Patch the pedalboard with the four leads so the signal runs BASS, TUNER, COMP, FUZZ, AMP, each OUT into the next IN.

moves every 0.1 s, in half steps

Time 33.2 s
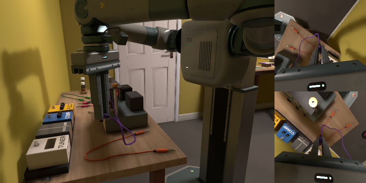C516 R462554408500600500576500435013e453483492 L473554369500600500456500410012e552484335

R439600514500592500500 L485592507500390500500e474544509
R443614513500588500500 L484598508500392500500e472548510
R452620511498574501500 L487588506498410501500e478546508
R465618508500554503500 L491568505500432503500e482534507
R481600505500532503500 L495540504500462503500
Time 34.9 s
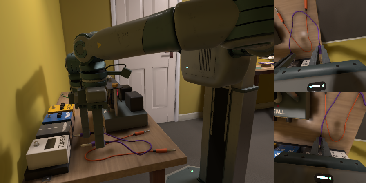C516 R449587410501600500526500404013e450503494 L470574370499600500526500403012e548493336

R490498498
R489498499
R487498497
R487498497
hold
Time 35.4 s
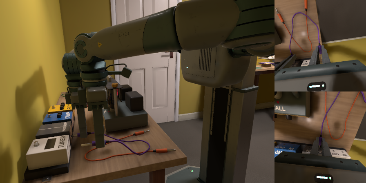C516 R446587409501600500526500404013e450503493 L470573370499600500526500403012e548493336

hold
hold
R492500499
R482498497e504502486
R475498495e505500488
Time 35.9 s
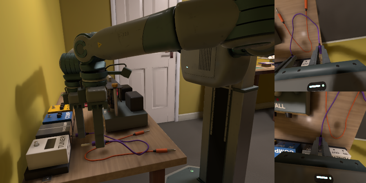C516 R444587408501600500526500404013e451503492 L470573370499600500526500403012e548493336

R473500496
R472500495
R472500495
R473500496
R479500497
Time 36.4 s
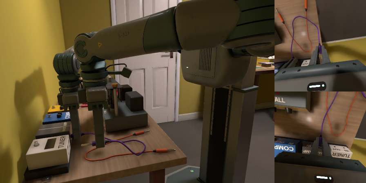C516 R441587408502600501526500404013e451504490 L470573370499600500526500403012e548493336

R479500497
hold
R486500499
R496500501
hold
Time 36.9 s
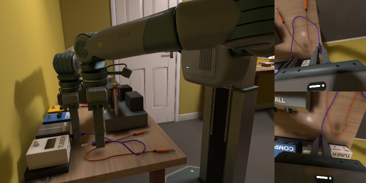C516 R441587408501600501526500404013e452504490 L470574370499600500526500403012e548493337

hold
R496500501
hold
R496500501
hold
R501498502500500500500
hold
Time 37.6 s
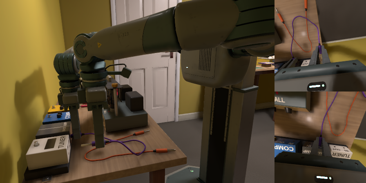C516 R441587407501600500526500404013e451504491 L470573370499600500526500403012e548493336

hold
hold
hold
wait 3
R501498502500500500517
hold
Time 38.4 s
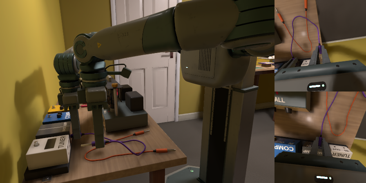C516 R441587407501600500526500404029e451503491 L470574370499600500526500403012e548493336

hold
hold
R503492503
R500472503498500501500 L501498502499500498500
R498448510 L496498508
R503434541 L474502532499498498500
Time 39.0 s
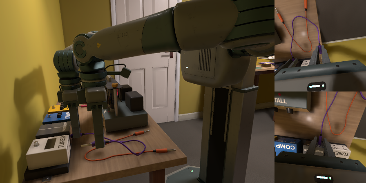C516 R441583408500600500526500404030e451501492 L470574370500600500526500403012e548493337

R507436575 L451510556
R511452595e479466590 L438532572
R510470590 L440550568
R510484562 L460562546
L481560521e474534525
